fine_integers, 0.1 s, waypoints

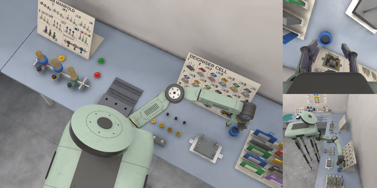R 473 -588 95, -1 1 -100, -23 97 1, 71. Base. Camera -153 -246 1771, 38 12 -92, 25 -97 -2
47296,-58751,9519,3619,-31116,-130,7125,0,0,0

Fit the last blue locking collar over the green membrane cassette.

47373,-60421,6620,4120,-31135,136,7124,-11,-6,8
